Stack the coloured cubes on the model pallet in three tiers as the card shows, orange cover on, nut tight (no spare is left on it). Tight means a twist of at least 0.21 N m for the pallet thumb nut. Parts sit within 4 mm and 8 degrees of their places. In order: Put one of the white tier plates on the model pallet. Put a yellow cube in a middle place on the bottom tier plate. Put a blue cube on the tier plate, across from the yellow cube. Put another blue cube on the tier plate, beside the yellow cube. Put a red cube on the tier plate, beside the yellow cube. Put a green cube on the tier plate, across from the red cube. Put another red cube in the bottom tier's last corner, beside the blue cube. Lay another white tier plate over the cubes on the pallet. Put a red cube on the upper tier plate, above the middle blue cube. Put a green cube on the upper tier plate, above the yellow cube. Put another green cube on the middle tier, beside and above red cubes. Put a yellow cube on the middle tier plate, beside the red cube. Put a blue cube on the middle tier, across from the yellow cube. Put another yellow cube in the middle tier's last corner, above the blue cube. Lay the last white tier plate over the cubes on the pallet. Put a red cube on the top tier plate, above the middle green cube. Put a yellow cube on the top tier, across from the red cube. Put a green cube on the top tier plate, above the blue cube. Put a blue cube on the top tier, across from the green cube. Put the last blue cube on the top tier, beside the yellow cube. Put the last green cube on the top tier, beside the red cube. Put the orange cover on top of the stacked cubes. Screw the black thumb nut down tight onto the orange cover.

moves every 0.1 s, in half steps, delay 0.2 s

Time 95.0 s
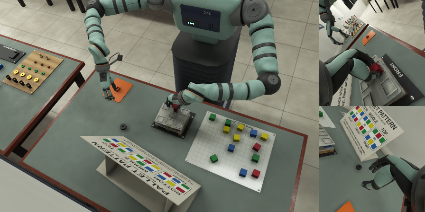C555 R422712418515599498489500401038t512513605i518564605m503564605e402666515 L492730406498600503591503458019t513475604i519443605m504443605e585690402

hold
L502498502
hold
hold
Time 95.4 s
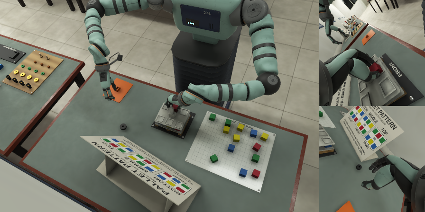C555 R422712418515599498489500401038t512513605i518564605m503564605e402666515 L492731406498600503591503458019t513475604i519443605m504443605e585691403

L502498500t502482494i499512497m500506498
L502500500t501494498i499504499m500502499
Lt500501500i500499500m500499500
L502496502t500501500i500499500m500499500
L502494502t500502500i500498500m500498500
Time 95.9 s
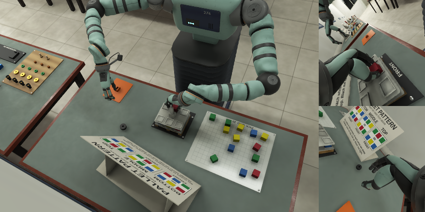C555 R422712418515599498489500401038t512513605i518564605m503564605e402666515 L492731406498600503591503458021t513476604i518443605m504442605e585691403

L502488500t500502500i500498500m500498500
L504474502t500507500i500495500m500495500
L508462505t500508500i500494500m500494500
L521458506i500496500m500496500
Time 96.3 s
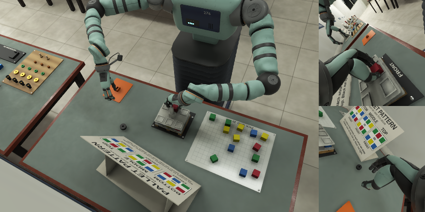C555 R422713418515599498489500401038t512513605i518564605m503564605e402667515 L492730406498600503591503459026t513478604i518440605m503440605e585691402

L537460510t500504501
L556476506i499500500
L570494499498500500500
L586512489498498498500
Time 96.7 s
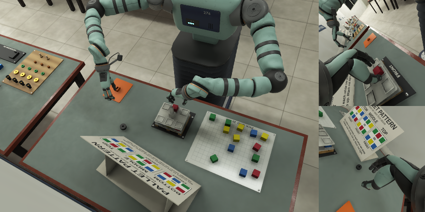C555 R422712418515599498489500401038t512513605i518564605m503564605e402666515 L497721408498600503591503459038t513486604i518435605m503435605e589686401

L594524481
L597532476498498498500
L595538475
L583542478
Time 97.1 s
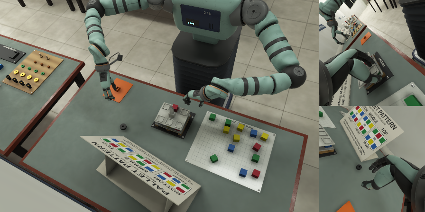C555 R422712418515599498489500401038t512513605i518564605m503564605e402667515 L516725404498600501592502460039t513486605i518435605m503435605e606685404

L568544483498500498500
L543540490
L521530496
L508516499
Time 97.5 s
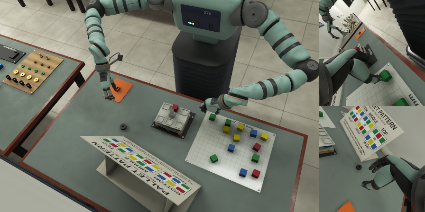C555 R422712418515599498489500401038t512513605i518564605m503564605e402667515 L533735400499600500592501460039t513486605i518435605m503435605e622686411

hold
R502496502
hold
hold
hold
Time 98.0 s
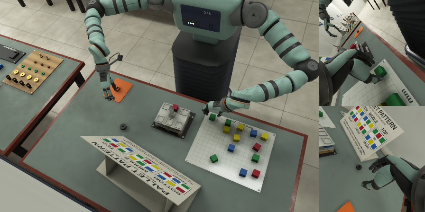C555 R422712418515599498489500401038t512513605i518564605m503564605e402667515 L535738399500600500592500460039t513486605i518435605m503435605e623688413

hold
L500498502
hold
L500496502
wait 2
L502510502500498498500t500494500i500506500m500505500
L502520502500496498500t500489500i500511500m500511500
L502520502t500493499i500504499m500502500
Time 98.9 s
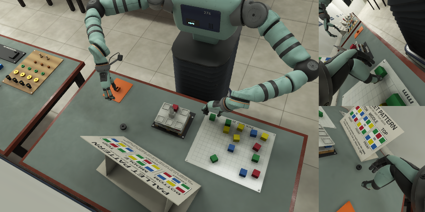C555 R422712418515599498489500401038t512513605i518564605m503564605e402666515 L535739399500600500592500460038t513486605i517436605m503435605e623688413

L502518502t501480494i500512496m500506498
L502512502t499500500i500501500m500503500
Lt500492498i500507499m500504499
Lt503477491i499517494m500508497
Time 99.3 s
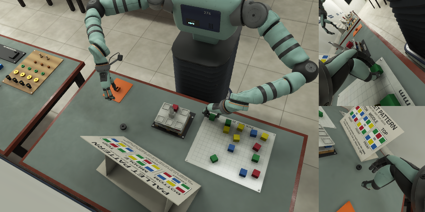C555 R422712418515599498489500401038t512513605i518564605m503564605e402666515 L535743399501600500592499462021t513476604i518443604m503442604e622690413

Lt506462480i499526489m500512495
L500494500i499525489
L500490502m501512496
L502478502t504466483
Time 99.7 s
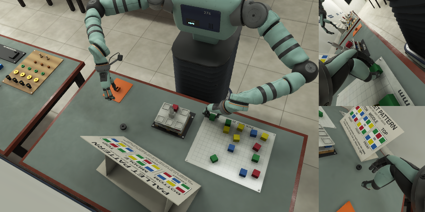C555 R422712418515599498489500401038t512513605i518564605m503564605e402667515 L535744399501600500592499462019t513476604i517445605m503444604e622690414

L500464500t504469485i499522491m501511496
L488456495t503473489i498519493m500510497
L475454489t503476491i498516494m500508497
L452458477t503480492i497514495m500507497
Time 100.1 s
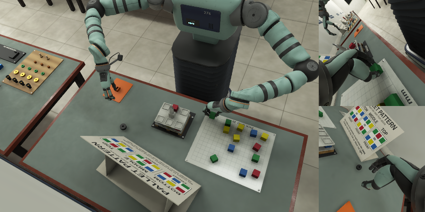C555 R422712418515599498489500401038t512513605i518564605m503564605e402666515 L534738399501600500592499462019t513475604i521445605m504443605e623688413

L431462467500502502500t502482494i499513496m500506498
L421468462t502483494i499512496m500505498
L417472461t502482494i499513496
L413476467498502500500t502480493i499514495m500506498
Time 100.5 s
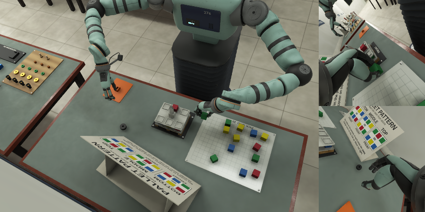C555 R422712418514599498489500401038t512513605i518564605m503564605e402667514 L522730393500600500592500461020t513476604i518444605m504444605e613686407

L412480473t503477492i499516495m500507498
L413486487t503475491i499517494m500508497
L417492502498500502500t503475490i499518494
L428500515
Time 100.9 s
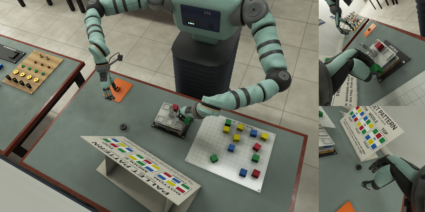C555 R422712418514599498489500401038t512513605i518564605m503564605e402666515 L502726385501600501592499460019t513476604i517444605m503444605e592685401

L437506526t503477491i500517494
L455508524500500502500
L474510515t502478492i500516494
L489506507
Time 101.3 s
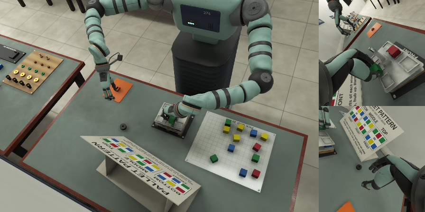C555 R422712418515599498489500401038t512513605i518564605m503564605e402666515 L486727389501600500591500459019t514476604i517444605m503444605e576685401

Lt501479493i499515495m500506498
Lt501480493
Li500514495
hold
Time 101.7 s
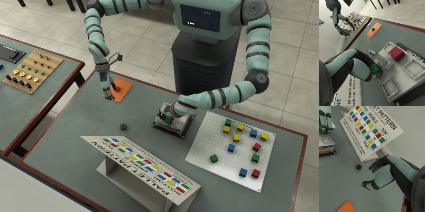C555 R422712418515599498489500401038t512513605i518564605m503564605e402666515 L484728390500600500591500459020t514476604i517444605m503444605e573687402

hold
hold
L504496502t502478492i499515495m501507498
hold
hold
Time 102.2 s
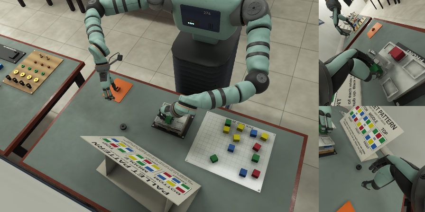C555 R422712418515599498489500401038t512513605i518564605m503564605e402666515 L484728390500600500591500459020t513476604i518444605m503444605e573687402

hold
L504500500500504504500
L506502501501506506500t501479492
L506504501
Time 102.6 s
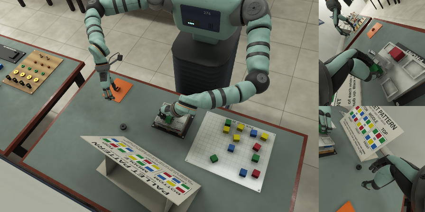C555 R422712418515599498489500401038t512513605i518564605m503564605e402666515 L484728390500600500591500459019t513476604i517444605m504444605e573687402

L504506500
L502506502
L502506502
hold
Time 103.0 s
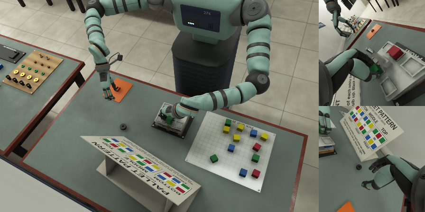C555 R422712418515599498489500401038t512513605i518564605m503564605e402666515 L484730390497600501590503457019t513476604i517444605m504444605e574688402

hold
hold
L502498500t501489497i500508498m500504499
Lt499500500i500501500m500501500
Lt500501500i500499500m500499500
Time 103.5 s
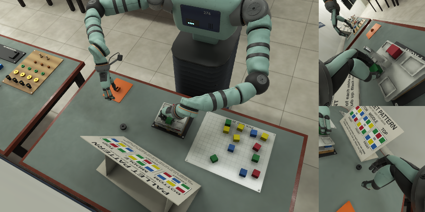C555 R422712418515599498489500401038t512513605i518564605m503564605e402666515 L484731390497600501590503457020t513476604i517444605m504444605e574689402

L502496502t500501500i500498500m500498500
L502494502t500501500i500498500m500497500
L502488500t500502500i500497500m500497500
L504474500t500508500i500493500m500494500
L506462501500498502500t500507500
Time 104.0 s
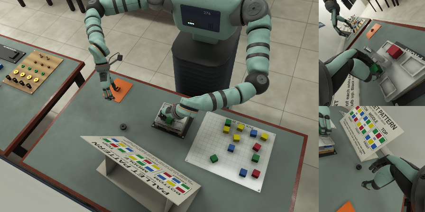C555 R422712418515599498489500401038t512513605i518564605m503564605e402666515 L484731390498600501590503457024t513479604i517442605m504442605e574689402

L513454493500490500500i501496500
L524452482500482498500
L539464468500476500500
L553478453500472500500
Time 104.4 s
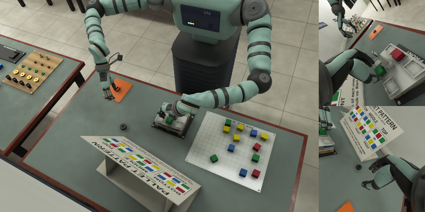C555 R422712418515599498489500401038t512513605i518564605m503564605e402666515 L485723389497600501592503460037t513485604i517435605m504436605e576685401

L564494444500470498500
L571508439500468498500
L573516437500466500500
L571522439500466500500
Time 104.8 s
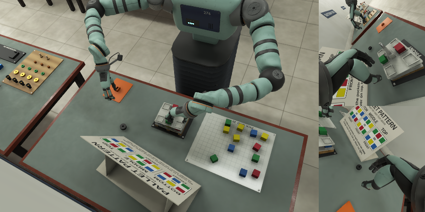C555 R422712418515599498489500401038t512513605i518564605m503564605e402666515 L496719379498600500598502480038t513486604i518435605m504436605e587682400

L569526439500466498500
L569528439500466498500
L568532441498466498500
L564534444498466498500
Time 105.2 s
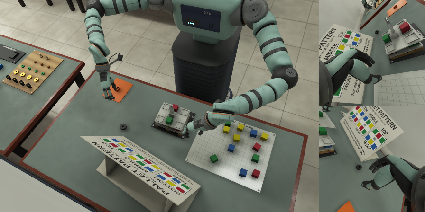C555 R422712418515599498489500401038t512513605i518564605m503564605e402666515 L512724365498600500600502507038t513486604i518435605m504436605e598683401

L555534451500470498500
L546536460500476498500
L531532473498482500500
L517524488498490500500
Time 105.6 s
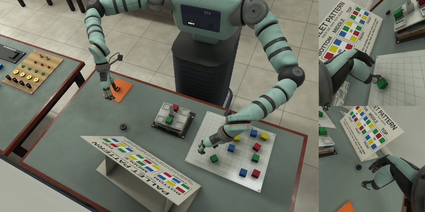C555 R422712418515599498489500401038t512513605i518564605m503564605e402666515 L526732352500600501595500531038t513486604i518435605m504436605e605685403

L508512497
hold
L500496502
hold
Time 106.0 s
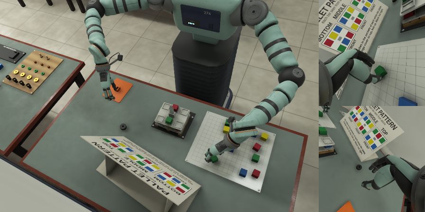C555 R422712418515599498489500401038t512513605i518564605m503564605e402666515 L530738348500600500592500539038t513486604i518435605m504436605e606687405

hold
hold
L500496504
hold
L500496502
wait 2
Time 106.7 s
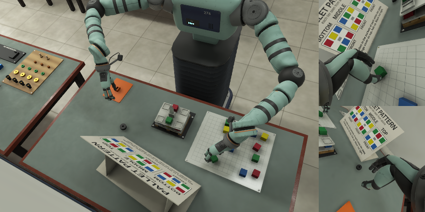C555 R422712418515599498489500401038t512513605i518564605m503564605e402666515 L530738348500600500592500539038t513486604i518435605m504436605e606687405

L502510502t500497500i500503500m500503500
L502522502t500491500i500508500m500509500
L502522502t500496500i500503500m500501500
L502518502t501482496i500511498m500506498
L502510502t500498500i500504500m500504500
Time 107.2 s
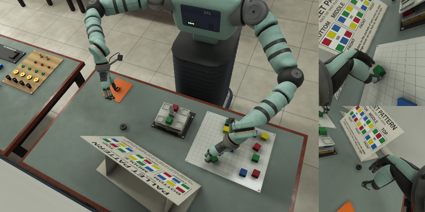C555 R422712418515599498489500401038t512513605i518564605m503564605e402666515 L530741348500600500592500539032t513483604i518438605m504439605e605688405

L500502502t500501500i500502500
Lt501492498i500506498m500502499
Lt503473490i499516494m500506497
L502494502t505461479i499524489m500510495
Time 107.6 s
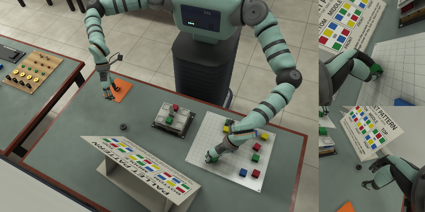C555 R422712418515599498489500401038t512513605i518564605m503564605e402666515 L530744348500600500592500539023t513478604i518443605m504443606e605690405

L502488502t505462479i499525489m500512495
L502476504t506462479i499527489m501514495e501484494
L497462506500498500500t506464481i498526489m501514495
L484452515500494500500t505466482i499525489m500513495
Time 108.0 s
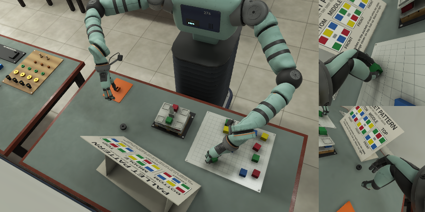C555 R422712418515599498489500401038t512513605i518564605m503564605e402666515 L530743348500600500592500539019t512475603i519444605m503443605e605690405

L471448527500490500500t504470486i499522492m500511496
L458452536500488500500t503474489i500518494m500509497
L452458541500486500500t503477491i502517495m501507498
L449460545500484500500t502479492i502515495m500506498
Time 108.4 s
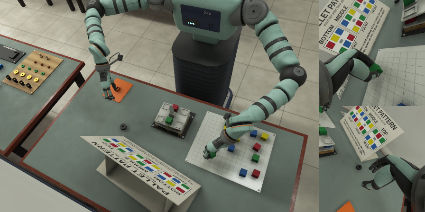C555 R422712418515599498489500401038t512513605i518564605m503564605e402666515 L526734351500600500590500543019t513475604i515444605m503444605e606684404

L447462545500484500500t502481494i501514496m500506498
L445464547502484500500t501483494i500512496m500505498
L441464550502484502500t501484495
L438466552500484500500i499511497
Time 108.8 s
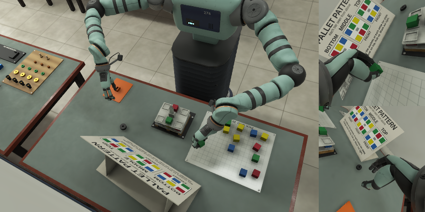C555 R422712418515599498489500401038t512513605i518564605m503564605e402666515 L515726360501600499584500554020t513476604i518444605m503443605e603680402

L436464554500482500500t502481494i499513496m500506498
L436464558500480500500t503477491i499515495m500507497
L434464560500480500500t503476491i499516495
L433466564500480502500t503475490i500517494m501509497
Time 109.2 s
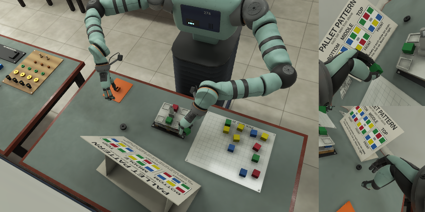C555 R422712418515599498489500401038t512513605i518564605m503564605e402666515 L501719371500600500576500565020t512476604i518444605m503443605e592677399

L433468568500480502500t503474490i500518494
L436472572500480500500
L444478575500482500500
L463492573500484500500t503476491i499516494
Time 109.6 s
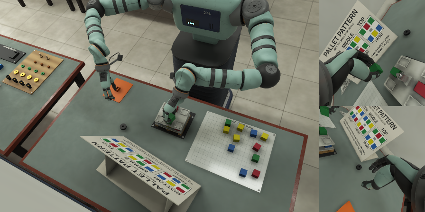C555 R422712418515599498489500401038t512513605i518564605m503564605e402666515 L485712385500600500565500576019t512476604i518444605m504443605e576673398

L483506565500484500500t503478492i499515495m499508497
L506526559500484502500t503479493
L522546557502484502500t503480493i498514496m500507498
L524558545502484500500i498513496
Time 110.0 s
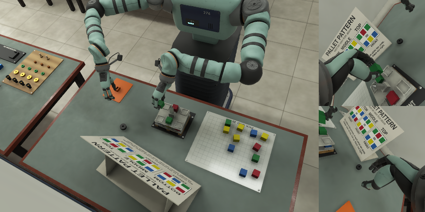C555 R422712418515599498489500401038t512513605i518564605m503564605e402666515 L476710401500600499554500584019t512476604i519444605m504443605e562670400

L517562530500486500500t502481493
L510552517500490500500t502481494m500506498
L505534507500494498500
L504516504
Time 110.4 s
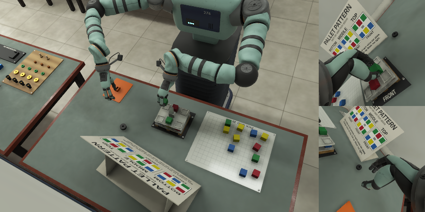C555 R422712418515599498489500401038t512513605i518564605m503564605e402666515 L480723410499600500544501590020t513476604i517444605m504443605e560676402

hold
hold
L502496500t502482494i500513496
L502496500500498502500i500512496
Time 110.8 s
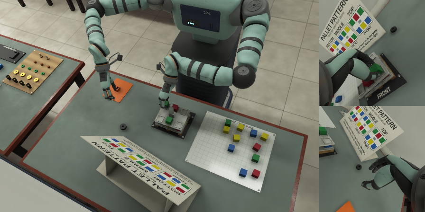C555 R422712418515599498489500401038t512513605i518564605m503564605e402666515 L481728411500600500542500591020t513476604i517444605m503443605e559679403

L504498500502500504500
L504502500502500504500
L504504500
L502506502t502480493i500513496
L502506502
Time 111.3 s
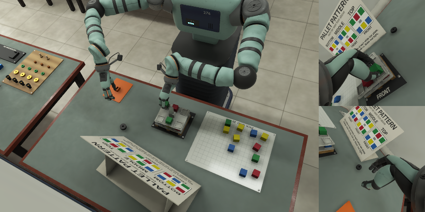C555 R422712418515599498489500401038t512513605i518564605m503564605e402666515 L481729411498600500541500591020t513476604i517444605m503443605e560679403

L502504502
hold
L504502500
hold
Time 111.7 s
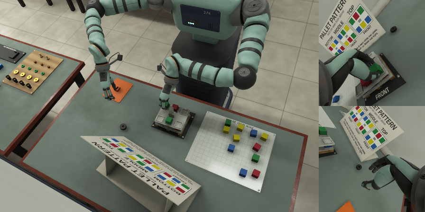C555 R422712418515599498489500401038t512513605i518564605m503564605e402666515 L480730411498600500541501591020t513476604i518444605m503443605e560680403

Li499514496
hold
L502496502
L502492502500500502500
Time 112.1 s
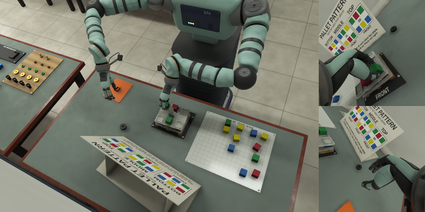C555 R422712418515599498489500401038t512513605i518564605m503564605e402667514 L481730411498600500541501591020t513476604i518444605m503443605e560680403

L502490502
L504494502
L504502502500498500500t502481494i499513496
L504506500
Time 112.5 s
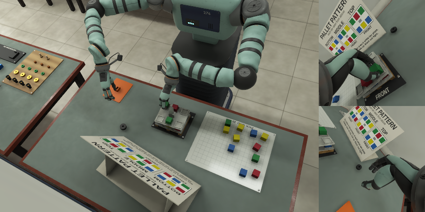C555 R422713418515599498489500401038t512513605i518564605m503564605e402666515 L481730411497600500541501591020t513476604i518444605m503443605e560680403

L502504500
Lt502482494i500512496
hold
hold
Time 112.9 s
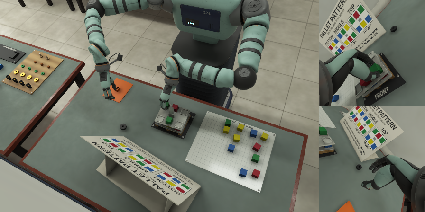C555 R422712418515599498489500401038t512513605i518564605m503564605e402666515 L481731411497600500540501592020t513476604i517444605m503443605e560681403

hold
Lt502480493i500513496
L504498500
hold
L504498500
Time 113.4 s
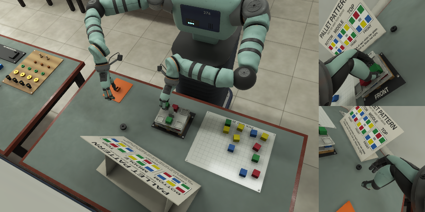C555 R422712418515599498489500401038t512513605i518564605m503564605e402666515 L481731411497600500540501592020t513476604i518444605m503443605e560681403

hold
hold
L502494500
L502492502
L504490502
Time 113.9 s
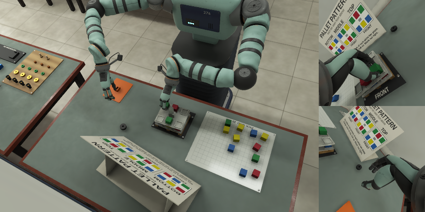C555 R422712418515599498489500401038t512513605i518564605m503564605e402666515 L481731411497600500540501592020t513476604i519444605m504443605e561681403

L504488502
hold
L502494500
hold
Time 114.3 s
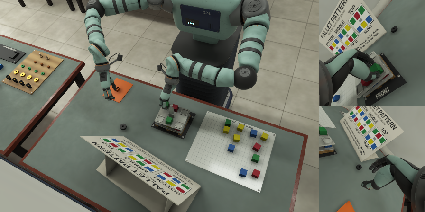C555 R422712418515599498489500401038t512513605i518564605m503564605e402666515 L481729411497600500540501592020t513476604i519444605m504443605e561680403

hold
hold
L502496502500498498500
L500498502500496496500
L500500502
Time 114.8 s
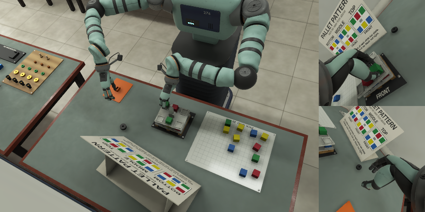C555 R422712418515599498489500401038t512513605i518564605m503564605e402666515 L481729411497600500540501592020t513476604i519444605m504443605e560680403

L502504500
L502506500
L502504500
hold
